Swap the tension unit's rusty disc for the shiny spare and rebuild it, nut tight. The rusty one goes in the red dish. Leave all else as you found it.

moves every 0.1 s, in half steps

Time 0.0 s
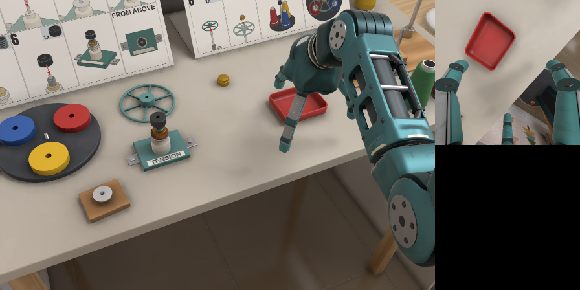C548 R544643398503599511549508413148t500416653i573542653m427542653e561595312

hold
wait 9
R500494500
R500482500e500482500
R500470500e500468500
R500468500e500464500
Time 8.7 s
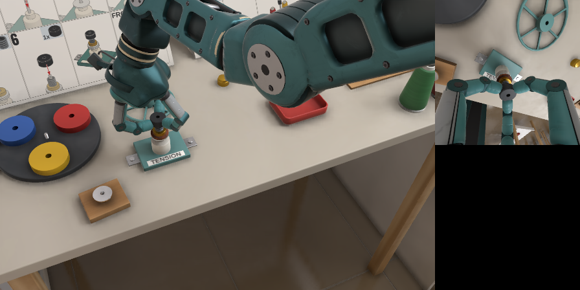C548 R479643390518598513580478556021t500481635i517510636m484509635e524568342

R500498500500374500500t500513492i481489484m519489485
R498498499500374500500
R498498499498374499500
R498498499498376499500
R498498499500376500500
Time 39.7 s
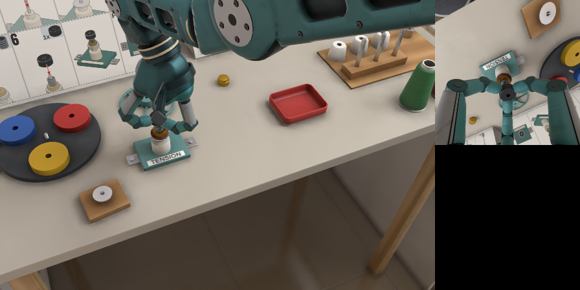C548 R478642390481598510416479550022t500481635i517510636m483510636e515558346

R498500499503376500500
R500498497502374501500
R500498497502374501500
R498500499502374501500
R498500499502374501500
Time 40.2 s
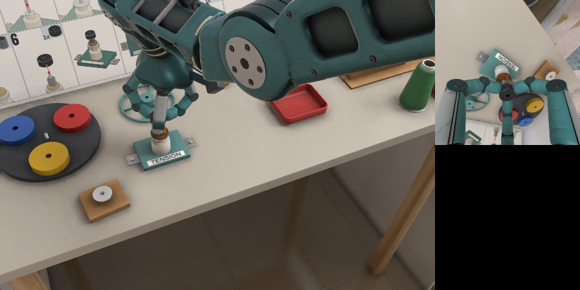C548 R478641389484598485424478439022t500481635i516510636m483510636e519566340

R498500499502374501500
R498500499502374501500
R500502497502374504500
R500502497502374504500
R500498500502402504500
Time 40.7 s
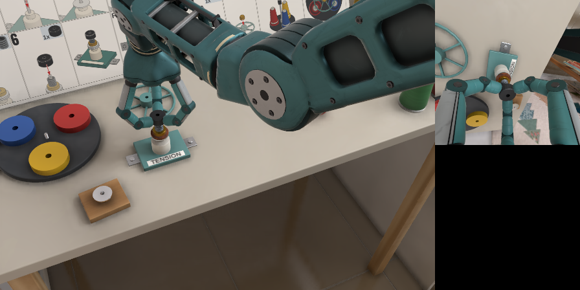C548 R479641389506597478522477405022t500480635i516509635m484509636e524571337

R500492500502450501500
R498492499
R498494499500498503500
hold
hold
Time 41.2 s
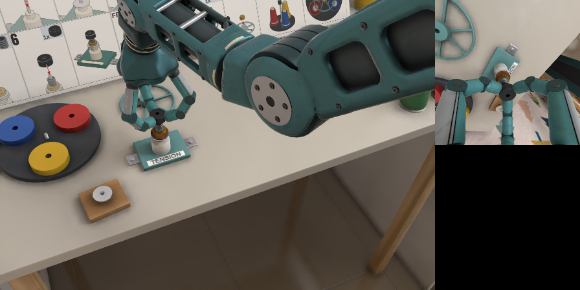C548 R479640389511597480543478413022t500480635i516510635m484509636e525572336

R499500502
hold
hold
R499500502
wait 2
R499500502
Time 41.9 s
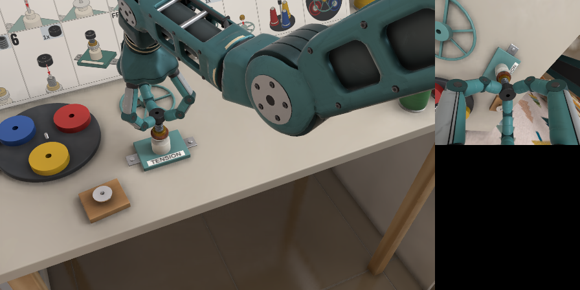C548 R479640389510598480543478413022t500480635i516510635m484509636e525572336

hold
R500496500
R501480498
R503464497
R516452493506508500500
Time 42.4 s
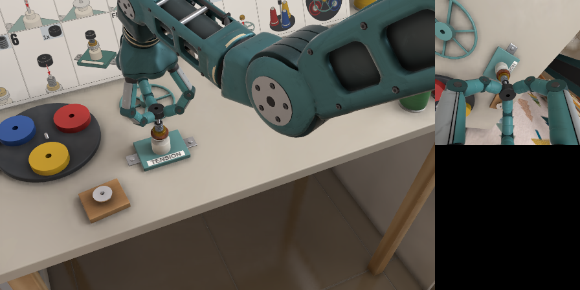C548 R479637389510598480543478412022t500480635i516510635m484509636e525573336

R537454484512520502500
R562472473517532504500
R577496468520540504500
R582520464522544505500
R574540468519540505500
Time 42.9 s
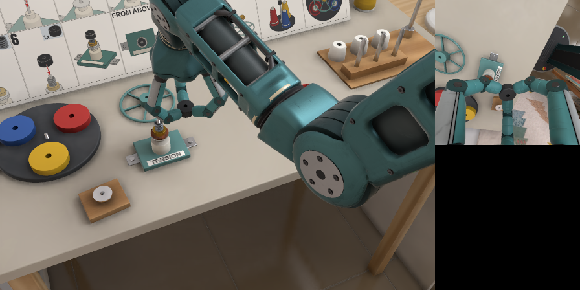C548 R491631384503600492521492403022t500480635i516510635m484509636e539585321

R551564480513528503500
R526582491507514501500
R508588496
R501586498500502500500
R500570500
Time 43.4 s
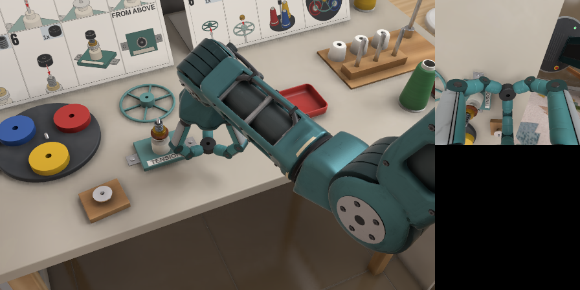C548 R501651381500600500504500400022t500480635i516510635m484509636e545588314

R500554500
R502538501
R500526500
R500514500
hold
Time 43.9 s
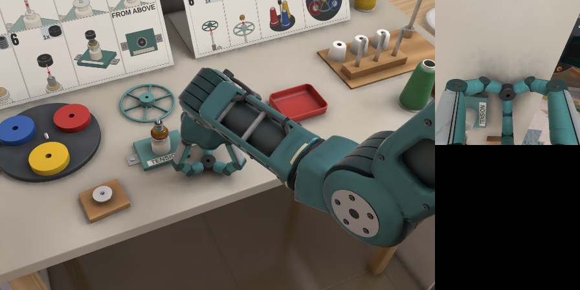C548 R501661381500600500504500400022t500480635i516510635m484509636e544588315

hold
hold
Ri488495492m511493492
Ri488495492
R501498498i488495492
Ri488495493
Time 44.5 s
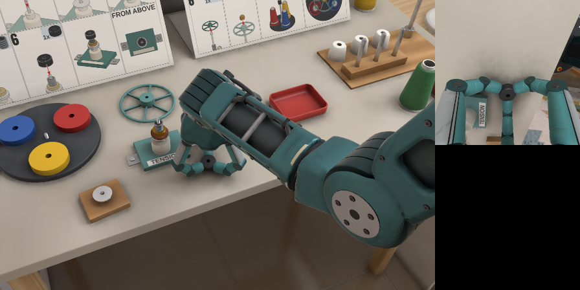C548 R501661381500600500504500400022t500480635i516510635m484509635e544588315

Ri488495493
Ri488495493
Ri488495493
Rt500505498i491496495m508495495
R502500501500498500500t500502499i497498498m503498498
R502500501500496500500t500499500i501500500m499500500
R500500500500494500500
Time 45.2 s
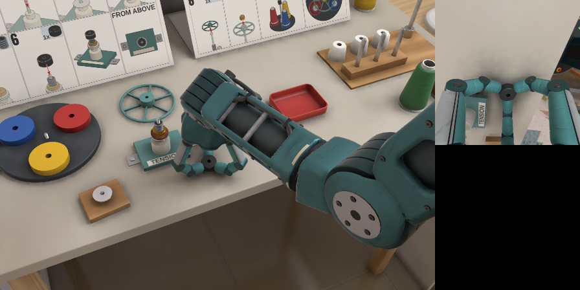C548 R501661381500600500506500400025t500479636i518510636m482510636e544588315

R500500500500494500500t500498500i501501500m499501500
R500500500500494500500t500498499i501501499m498501499
R500496500500496500500t500495500i504502500m496502500
R500478500i504502500m496503500
R500452500t500497501
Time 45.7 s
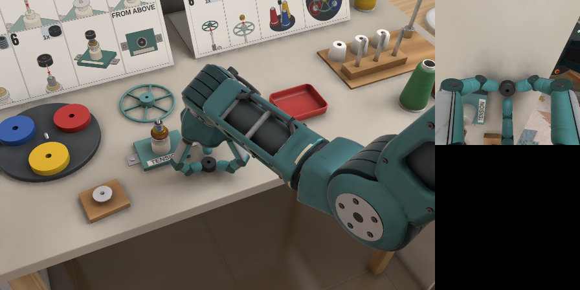C548 R501658381500600500509500400034t500474635i522512636m478512636e545588314

R500422500500502500500m498501501
R497402500
R482396506500496500500
R462406515500488500500
R432436529498478499500
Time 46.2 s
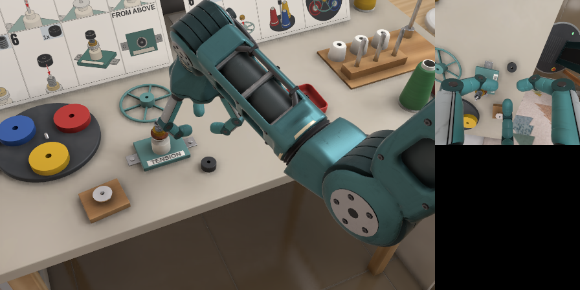C548 R496634383500600501514501401036t500474636i523513636m477513637e543588315

R410470536498470499500
R411504538498470499500
R429524529500478500500
R459540515499488502500
R488548505
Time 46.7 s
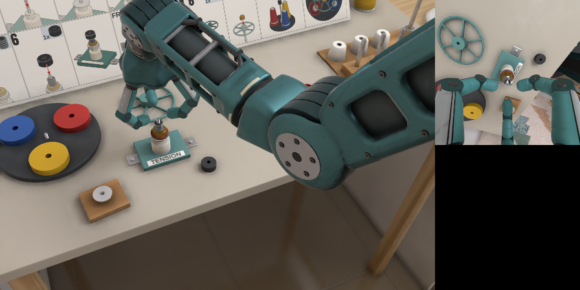C548 R479637389501600500532499405036t500474636i523513636m477513637e531580326

R502550501502502501500
R502542501
R500526500
hold
hold
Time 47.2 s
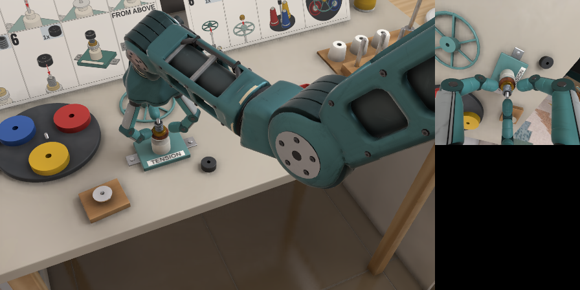C548 R479646390500600500531500405036t500474636i523513636m477513637e530580326

hold
Rt500503500i498499500m503499500
Rt500506500i496498500m504497500
hold
Ri496498500m504497500
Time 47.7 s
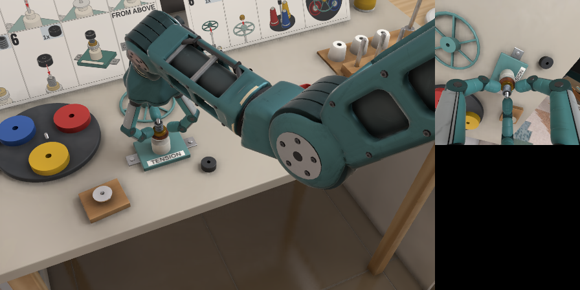C548 R479645390500600500531500405027t500479636i519511636m481511637e531580326

Rt500503500i496498500m504497500
Ri496498500m504497500
Rt500503500i496498500m505497500
Rt500503500i496498500m505497500
Rt500504500i496498500
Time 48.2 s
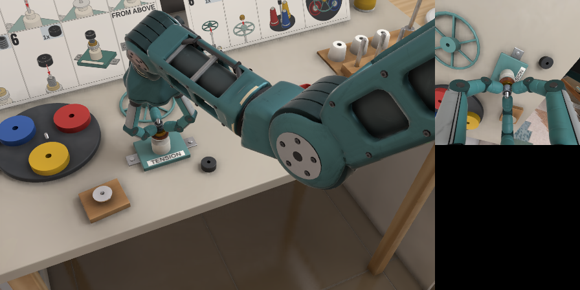C548 R479645389500600500531500405017t500482636i515508636m487508637e531580326

Rt500504500i496498500m505497499
Rt500504500i496498500
Rt500500499i499499499m502499499
Rt500501498i496498497m504498497
Rt500503497i494496495m507496495
R500496500t500504497m507496495
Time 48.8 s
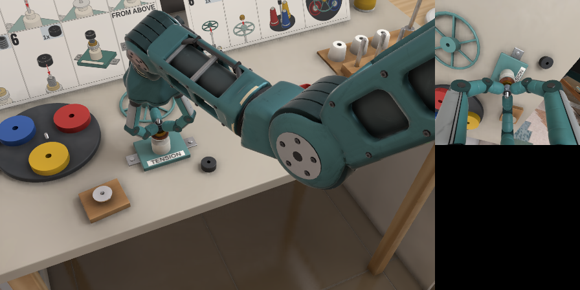C548 R479645389500600500531500405012t500484636i512507636m489506637e531580326

R500478500
R500458500m505497496
R501442498
R504438493500504500500
R515450463500520500500
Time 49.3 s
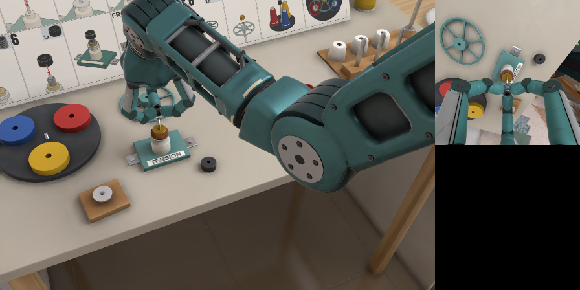C548 R479636389500600501531501405011t500485635i512507636m490506636e531581325

R528472432499538502500
R539496410497550500500
R541516407498552499500
R533548426498542499500
R520576451498528499500
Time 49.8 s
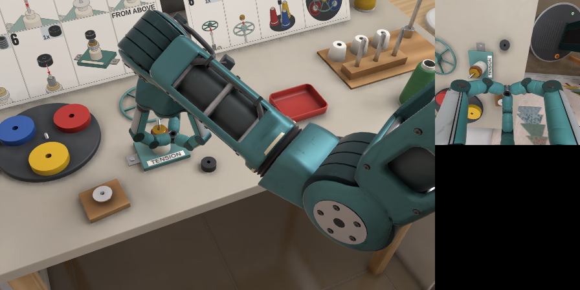C548 R488635370499600501493501400011t500485635i512507636m490506636e539587313

R509594476498514499500
R504596493
R500582500
R500566500
R500546500
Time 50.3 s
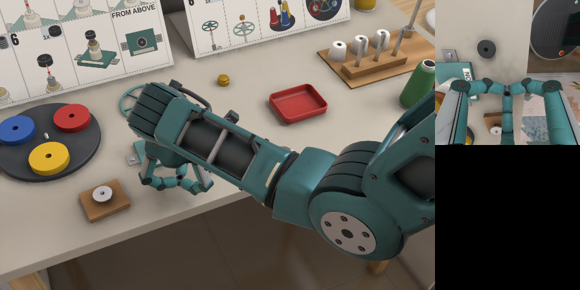C548 R489655367500600500487500401011t500485635i512507636m490506636e539588311

R501532498
R500516500
hold
hold
hold
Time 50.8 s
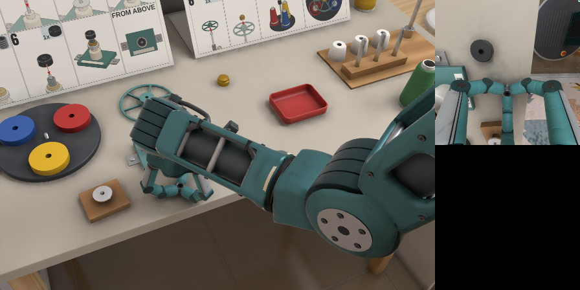C548 R489661367500600500487500401011t500485635i512507636m490506636e539587312

Rt500502499i497498498m503498498
R500500500500496500500t500500501i499500500m501500500
R500500500500494500500t500499500i501500500m499500500
R500500500500494500500t500498500i502501500m499501500
R501500498500496500500t500497499m498501499
R500498500500496500500t500497500i503501500m498501500
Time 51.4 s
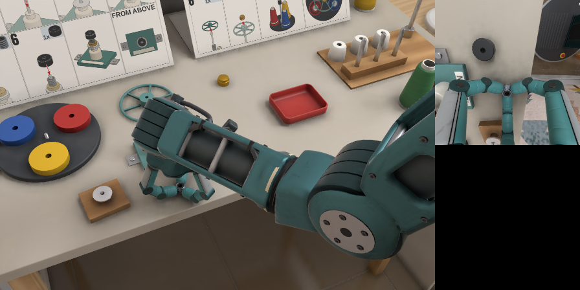C548 R489661367500600500491500400014t500483636i513508636m488507636e539588312

R500480500t500492500i508504500m490506500
R500456500500500500500t500494500m491505500
R502430501t500496500m493504500
R500410503
R497400510500496500500t500499501
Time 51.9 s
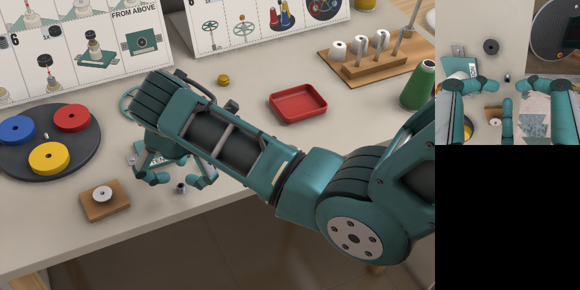C548 R489650367499600500492500400031t500476636i521512636m479512636e541588310

R489404522500490500500
R478430552498474499500
R466458578498460499500
R461486593498452499500
R462502589500454500500
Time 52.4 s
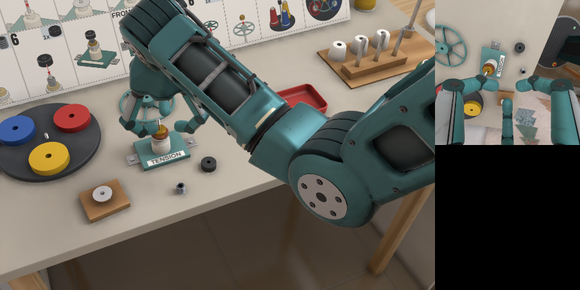C548 R482632381500600499517499402033t500475637i521512636m479512636e534584320

R474524562502468501500
R487544531502484501500
R496552507
R497550500
R498544499
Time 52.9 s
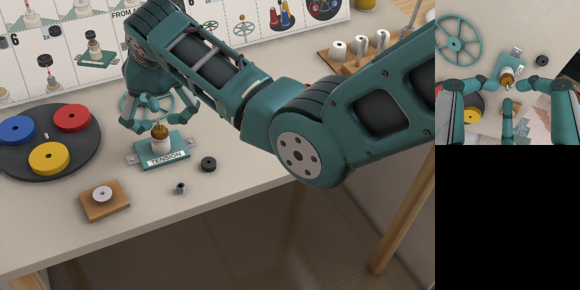C548 R479642390500600499532499405033t500475637i521512636m479512636e531580327

R500538500502502501500
R500524500
hold
hold
hold
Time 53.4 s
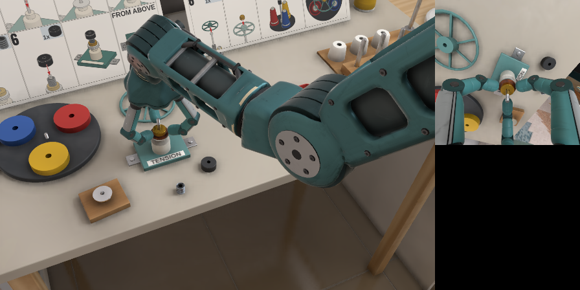C548 R479647390500600500531500405033t500475637i521512636m479512636e530580327

Rt500506500i496498500m504498500
hold
Rm504498500
Rt500504500i496498500m504498500
Rt500503500i496498500m504498500
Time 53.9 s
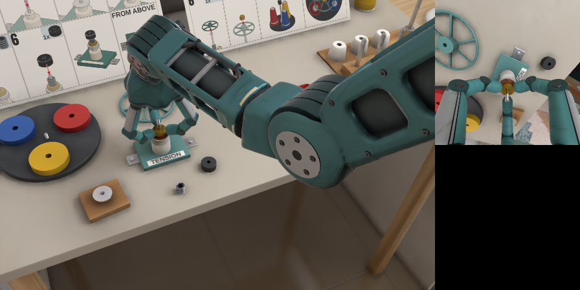C548 R479647390500600500531500405023t500480637i518510636m483510636e531580326

Rt500503500i496498500m504498500
Rt500499499i499499500m504498500
Ri501500500m504498500
Rt500502498i497499498m502499498
Rt500504499i495497497m504498497
Rt500504499
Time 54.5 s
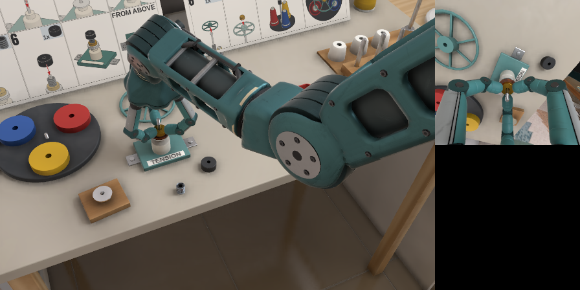C548 R479647389500600500531500405018t500482636i516509636m487508636e530580326

Rt500504498m504498497
R500490500i494496496
R500472500i494497497
R500450500
R500438500
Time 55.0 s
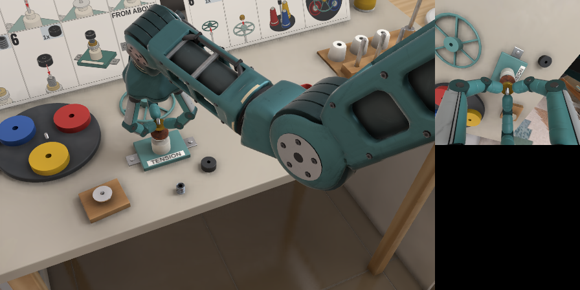C548 R479642390500600500531500405018t500482636i516509637m487508636e531581326

R511438509500506500500
R529446524500514500500
R549462544500524500500
R568484562498534499500
R580504572498540499500
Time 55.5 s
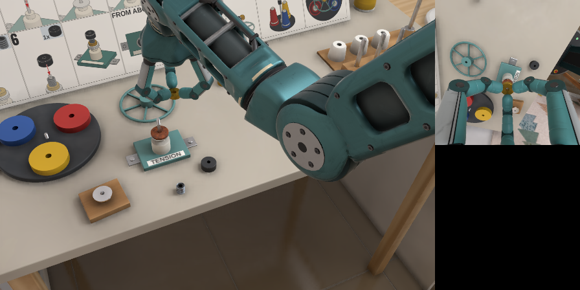C548 R488630397500600500516500401018t500482636i516509637m487508636e533580330

R582516574500542500500
R569536561500536500500t500505497i494497496
R548560543501524498500i493496496m505497497
R526584522501512498500t500506496i492496495m506497496
R509592508
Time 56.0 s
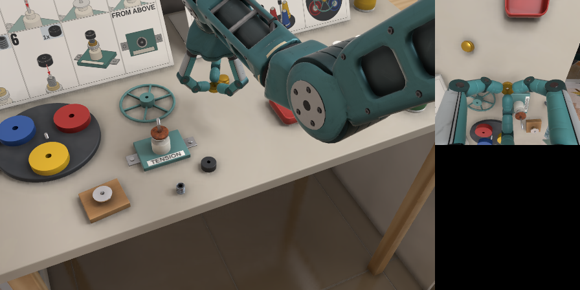C548 R503642411500600500489500401018t500482636i516509637m487508636e535576338

R500586500i492496495
R497572500503500500500i492496495
R497554500
R498540499
R498524499
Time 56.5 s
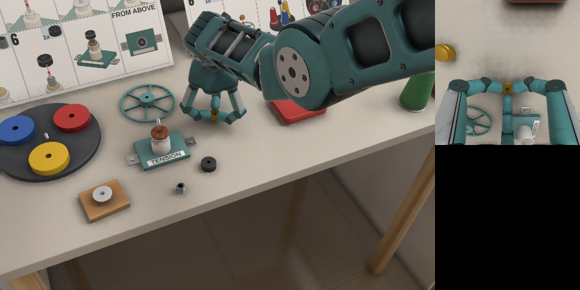C548 R503659411500600500489500401018t500482636i516509637m487508636e531570344

Rt500505497i493497496m504498498
Rt500504497i494497496m503498498
Ri494497497
Ri494497497
Ri494498497
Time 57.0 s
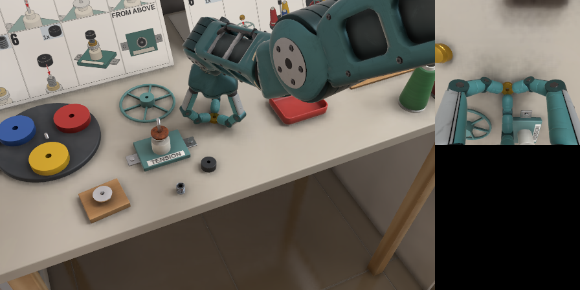C548 R503660411500600501489501401018t500482636i516509637m487508636e531569345

Rt500503498i496498498m503499499
R500502500500498500500t500501499i498499499m501499499
R500502500500496500500t500499500i501500500m499500500
R500502500500494500500t500498500i501501500m499501500
R500500500500494500500t500497500i502501500m498501500
R500500500500496500500t500497500i503502500m497502500
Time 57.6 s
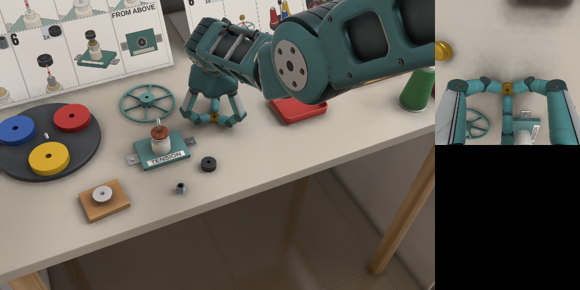C548 R503661411500600501492501400020t500480636i516509636m486508636e531570345

R502496501500496500500t500495500i505503500m493504500
R502480501t500494500i506504500m492505500
R500458500
R500432500500502500500
R498412496
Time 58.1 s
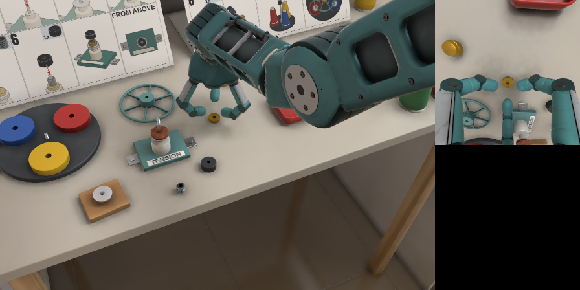C548 R503653412500600501494501400036t500474636i523513636m477513636e534575340

R492402491499498502500
R481406482497492500500
R458430463498480499500
R436456446498470499500
R423482433498464499500
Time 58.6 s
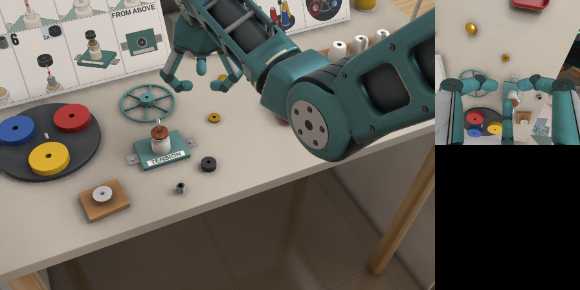C548 R495633404500600500506501400037t500473636i523513636m477513636e535579333

R422496432500462500500
R429510435500466500500
R438520446500472500500
R462534468499482502500
R486546488
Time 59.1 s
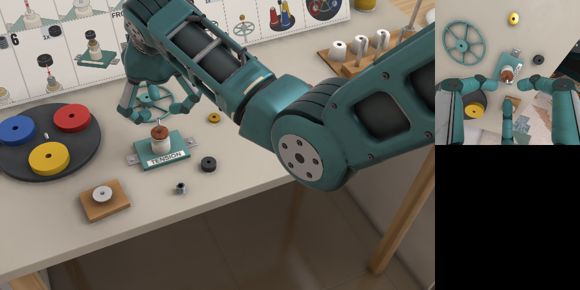C548 R479636390500600501532501405037t500473636i523513636m477513636e531581326

R498550499499500502500
R502548501500502500500
R500544500500502500500
R500536500500502500500
R499522502
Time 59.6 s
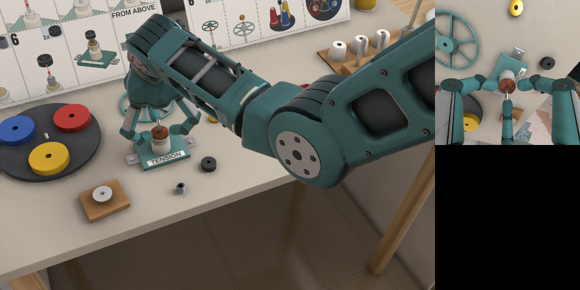C548 R479648389500600500532500405037t500473636i523513636m477513636e530580327

hold
R500500500
hold
Rt500504500i498499500m502499500
Rt500506500i496498500m504498500
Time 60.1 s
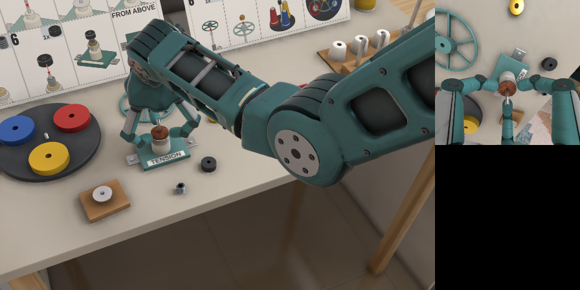C548 R479649390500600500531500405035t500475636i523513636m477513636e530580327

hold
Rt500504500i496498500m504498500
Rt500500501i496497500m504497500
Rt500498500i496498500m504498500
Ri500500499m504497500
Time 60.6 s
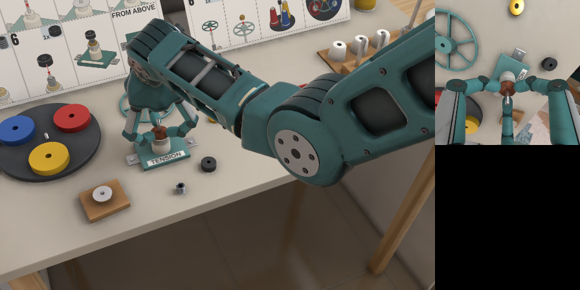C548 R479649390500600500531500405026t500477637i518510637m482510637e530580327

Rt500501498i498499498m502499498
Rt500504498i496498497m504498497
Rt500505498i495497497
R502496501
R500480500
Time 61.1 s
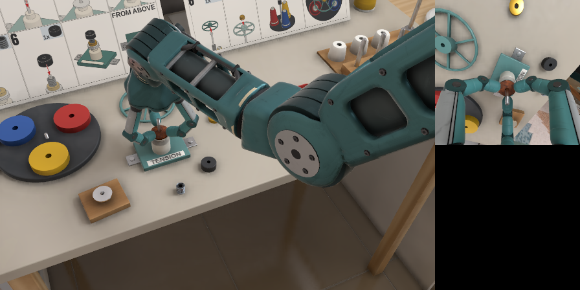C548 R479649390500600500531500405025t500478636i518511636m483510636e530580327

R500460500
R500442500
R503436500502502501500
R515434504506510505500i494497497m504498497
R530436507509520511500t500505497i493496496m505497496
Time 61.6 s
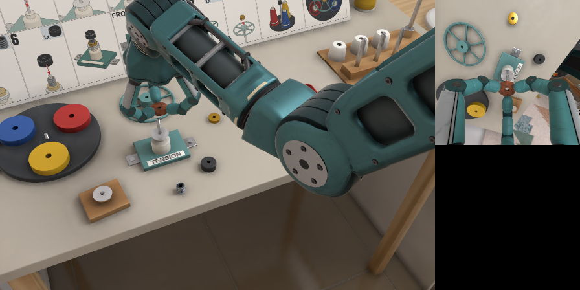C548 R480633390497600503527504404025t500478637i518510636m483510636e532581325

R551438514516534516500m506497496
R564444517519546521500
R570454519520552522500
R570462522520554522500
R569476524516556521500
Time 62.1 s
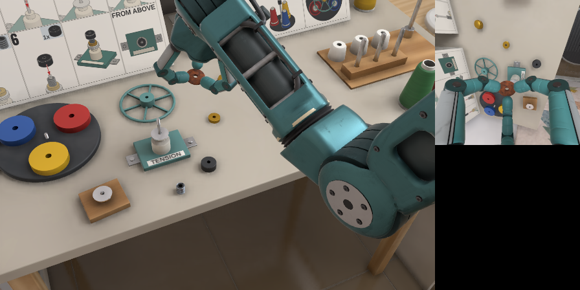C548 R497620396484596524483521404025t500478636i518510636m483510636e543587317

R568488528512556520500
R568502531504556517500
R567514532498558514500
R568530534493558512500
R569540537487558513500
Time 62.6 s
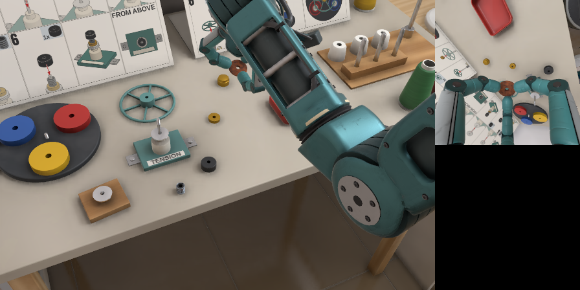C548 R514623404485593533435516426025t500478636i518510636m483510636e546588318

R569546537481556510500
R569550537478556510500
R570552538477556509500
R573552538474556509500t500506496m506498497
R571550536474552509500
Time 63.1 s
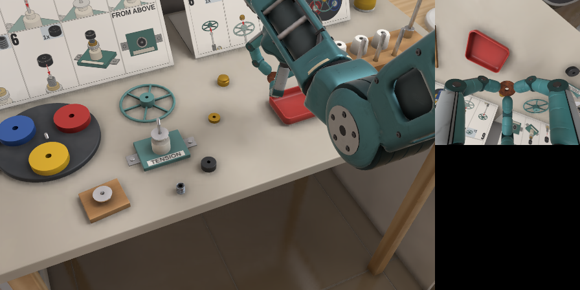C548 R533637413489598519406496465025t500478636i518510636m483510636e546582333

R567544532475548508500
R553532524481538505500
R537520515486526504500
R519512505493514502500i492497495m506498497
Ri492497495m506498497
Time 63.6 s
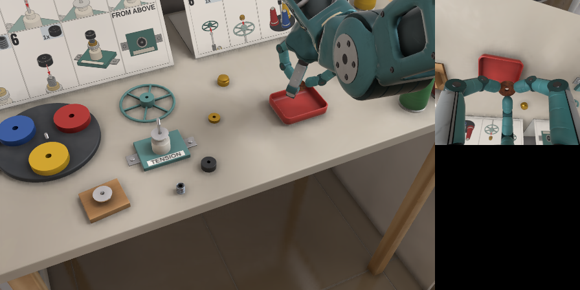C548 R543644418488599508401489491025t500478636i518510636m483510636e548573348

Ri492497495m506498497
Ri492497495m506498497
Ri492497495m506498497
Ri492497495m506498497
Ri492497495m506498497
R499500502i492497495m506498497
Ri492497495m506498497
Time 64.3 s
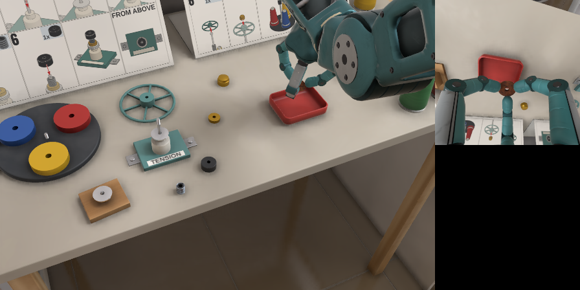C548 R543644418488599509401489491025t500478636i518510636m483510636e548573348

Ri492497495m506498497
Ri492497495m506498497
Ri492497496m506498498
R500510503502498501500i492497496m506498498
R500530506503496503500i492497495m506499497
R502546507503496503500i492497496m506499497
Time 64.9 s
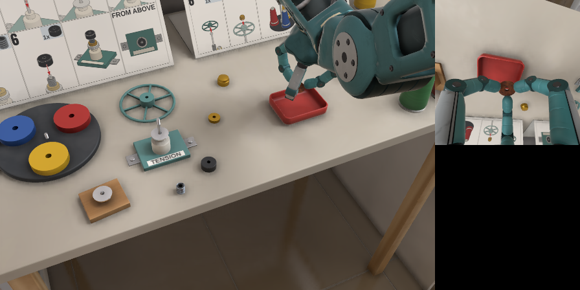C548 R542646418487599509401488489025t500478636i518510636m483510637e548572349

R502552510503498503500i492497495m506499496
R502548507503498503500i492497495m506499497
R500538503i492497495m506499497
R500526500i492497495m506499497
Ri492497495m506499497
